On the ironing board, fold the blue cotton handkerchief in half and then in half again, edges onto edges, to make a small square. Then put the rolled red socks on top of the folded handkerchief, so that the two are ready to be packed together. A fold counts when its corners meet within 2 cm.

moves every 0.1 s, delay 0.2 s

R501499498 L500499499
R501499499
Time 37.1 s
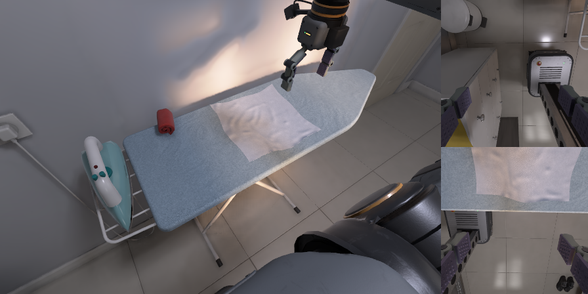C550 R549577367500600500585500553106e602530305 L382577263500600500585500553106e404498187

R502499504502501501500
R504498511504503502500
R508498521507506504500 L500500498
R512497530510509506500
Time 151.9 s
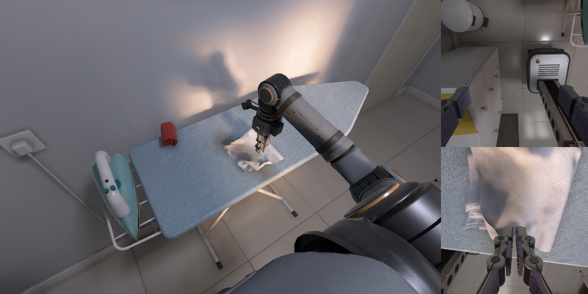C550 R533640367500600499577501563004e582602305 L382577263500600500585500553106e405498187

R471501494503507505500
R471500494502507505520
R476500495502506505500
R482500496501505504500
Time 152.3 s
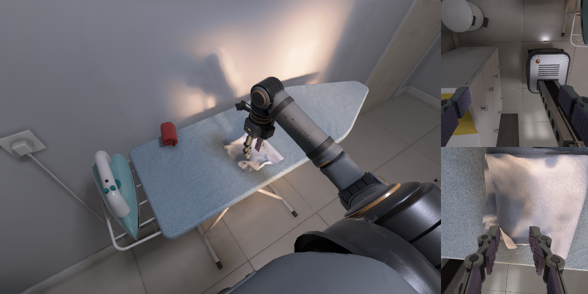C550 R525641365495600502582503558045e577607304 L382577263500600500585500553106e405498187

R491500497501503502500
hold
hold
hold
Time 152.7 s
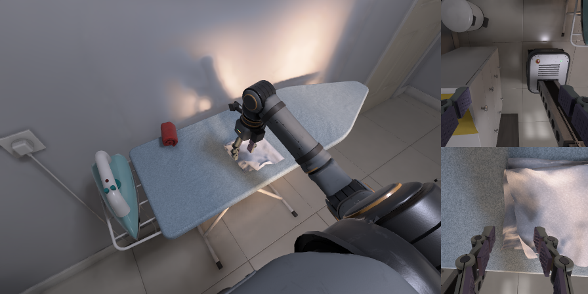C550 R517641364491600504585506553052e572611302 L382577263500600500585500553106e405498187

R501506498500500499500
R501513498499500497503
R501520497499500495500
R501522497499500494500
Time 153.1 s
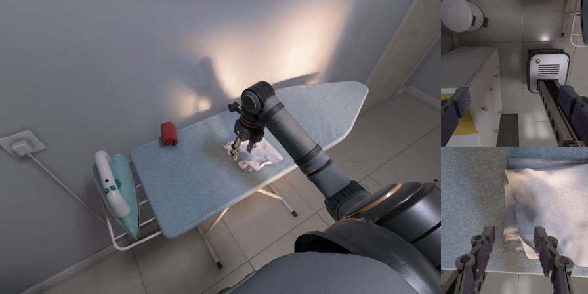C550 R517642364492600504585505552052e571612302 L382577263500600500585500553106e405498187

R501519497499500495500
R501515498
R501508499
R501503499500500500492
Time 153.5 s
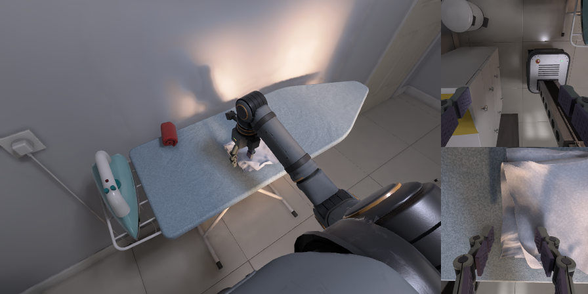C550 R518650363498600502585501552055e566616299 L382577263500600500585500553106e405498187

hold
R502498500501500500484
hold
R502498501500500500489
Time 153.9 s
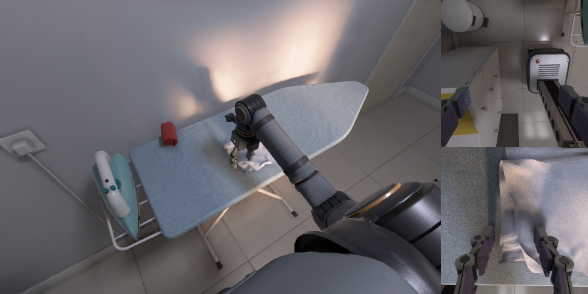C550 R517651363498600502585500552048e564617298 L382577263500600500585500553106e405498187

R502499501
R503499501500500500490
R503499500
R503498500500500500490
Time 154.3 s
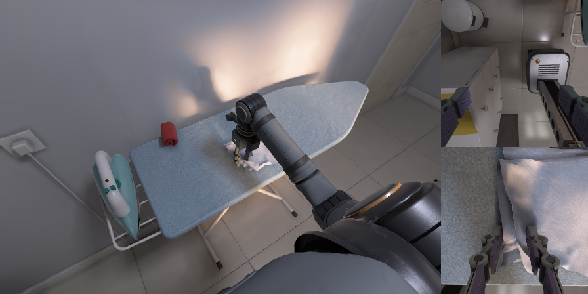C550 R518651364498600502585500552030e565616299 L382577263500600500585500553106e405498187

hold
R502498500500500500491
R502499500
R503499500500500500495
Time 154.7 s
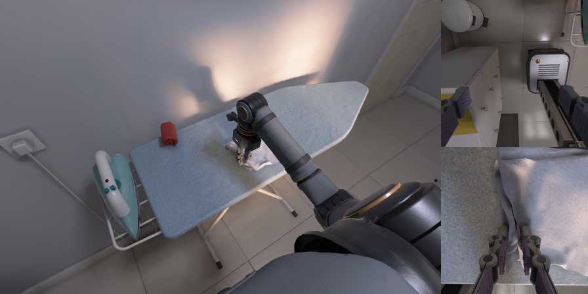C550 R519651364498600502585500552014e566616299 L382577263500600500585500553106e405498187

R503499500
hold
R501499500
R501499500
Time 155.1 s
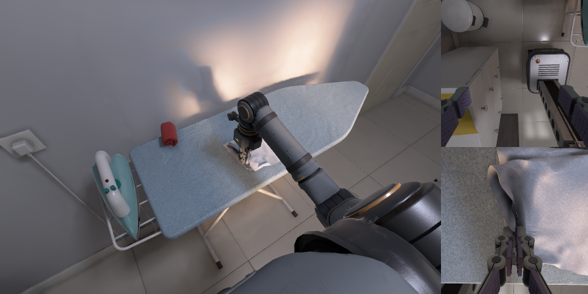C550 R519651364498600502585500552002e566615299 L382577263500600500585500553106e405498187

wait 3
R502495500501500501500
R505490501502500501500
R508484503503500502500
R510481504503500502500
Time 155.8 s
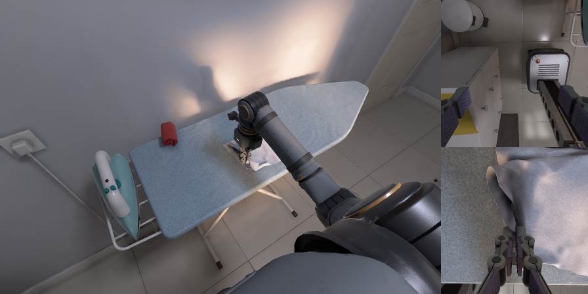C550 R520650365498600503585500552002e567615300 L382577263500600500585500553106e405498187

R509481504503500502500
R507485503
R504491501501500501500
R502496500
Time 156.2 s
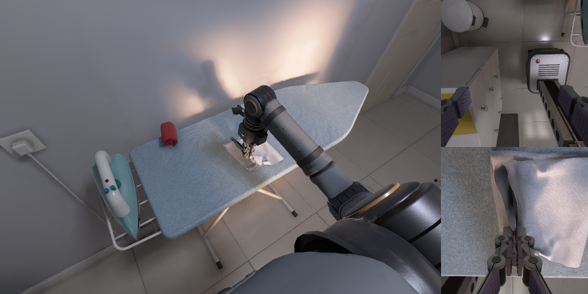C550 R522645366496600506585500552002e573611302 L382577263500600500585500553106e405498187

hold
hold
hold
hold
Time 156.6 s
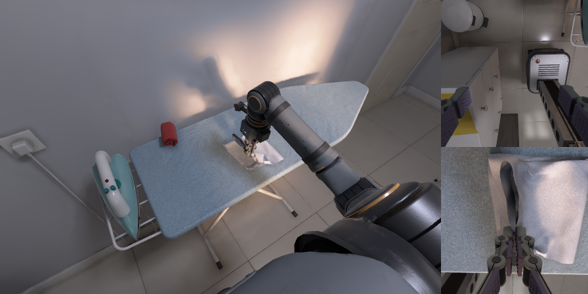C550 R523643367495600507585500552002e576609302 L382577263500600500585500553106e405498187

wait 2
R505493502
R511486505
R519475511
R526469515
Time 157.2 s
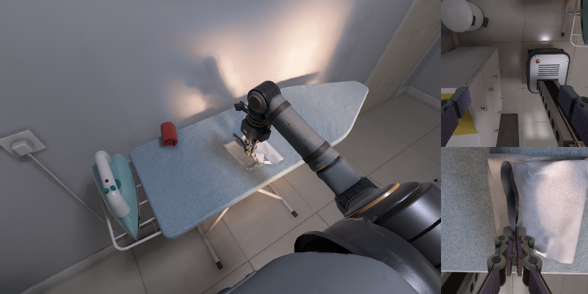C550 R524642367495600507585501552002e576609303 L382577263500600500585500553106e405498187

R532467520
R537470522499500499500
R540477525497500498500
R542485526496500498500
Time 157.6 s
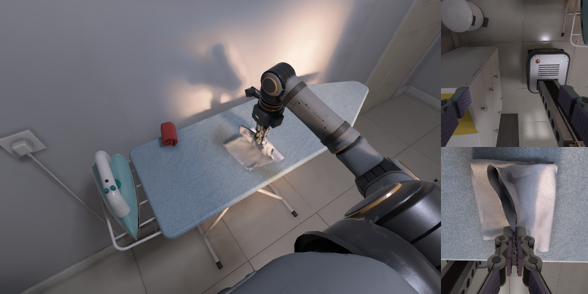C550 R533632373495600507585501552002e585598308 L382577263500600500585500553106e405498187

R542495526497500498500
R542503524
R540510523
R538513521
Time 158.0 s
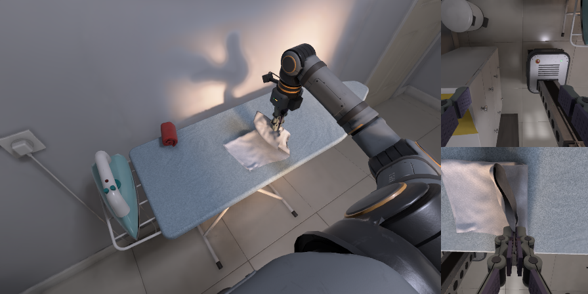C550 R547627382497600502585501552002e589589312 L382577263500600500585500553106e405498187

R530513516
R523511512
R512506506
R505502502
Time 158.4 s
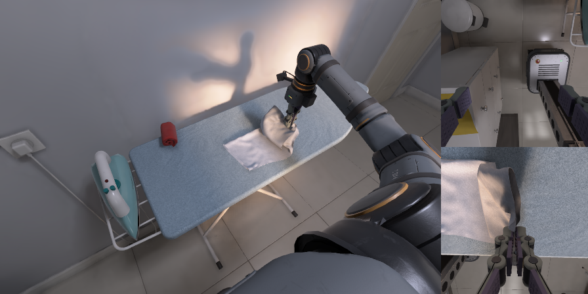C550 R559632390497600502585501552002e590586313 L382577263500600500585500553106e404498187

hold
R500499498
hold
hold
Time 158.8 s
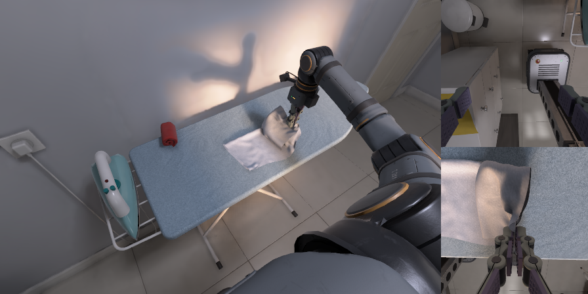C550 R561633391498600503585501552002e589587313 L382577263500600500585500553106e404498187

hold
hold
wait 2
R494495494
R487490490
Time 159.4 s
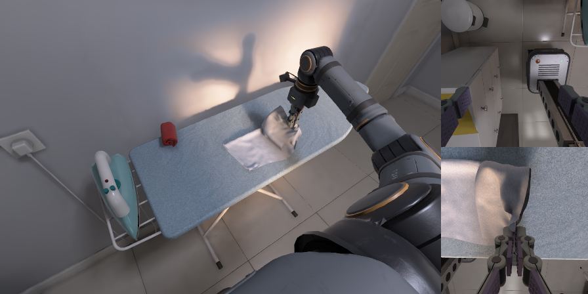C550 R561633391498600503585500552002e589587313 L382577263500600500585500553106e404498187

R477483484
R470481480
R464484476
R461491474
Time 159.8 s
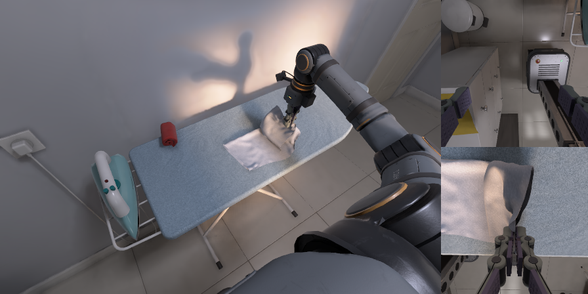C550 R556630388498600503585500552002e590586313 L382577263500600500585500553106e404498187

R460500473
R461507474
R463514476
R467519478
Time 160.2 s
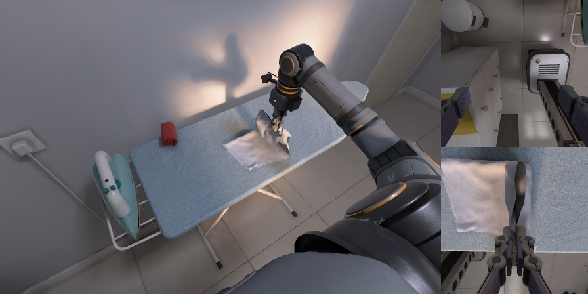C550 R543627379498600503585500552002e589589312 L382577263500600500585500553106e405498187

R471524481
R475526483
R479526485
R483524487
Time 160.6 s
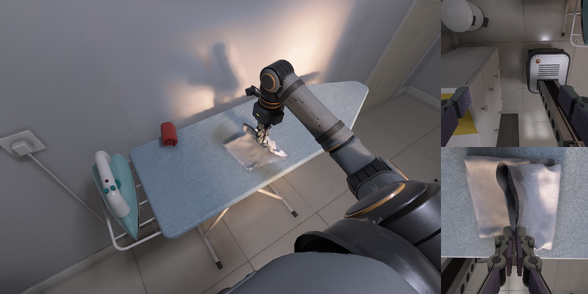C550 R532634372498600503585500552002e581600309 L382577263500600500585500553106e405498187

R487522490
R490518493
R494511495
hold
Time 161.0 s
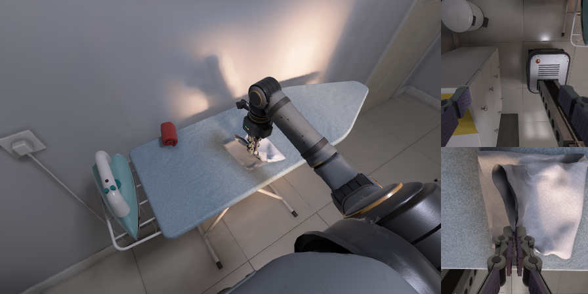C550 R525643368498600503585500552002e574608305 L382577263500600500585500553106e405498187

hold
hold
hold
hold
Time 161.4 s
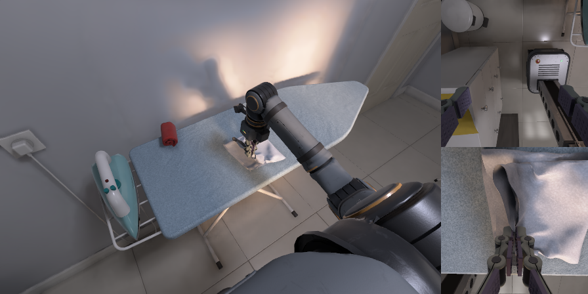C550 R524645367498600503585500552002e572610303 L382577263500600500585500553106e405498187

R501500500
hold
R501499500
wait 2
R500504498500498500500
R499510498500496500500
R498514497500495500500
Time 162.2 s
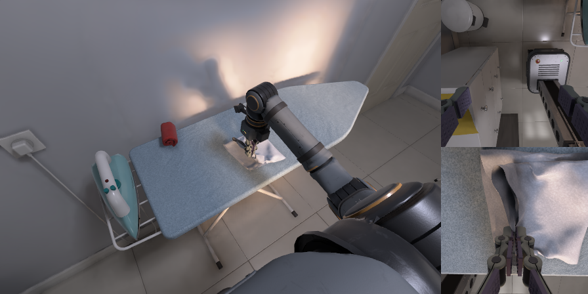C550 R524645368498600503585500552002e572610303 L382577263500600500585500553106e405498187

R498513497500495500507
R498508497500496500500
hold
hold
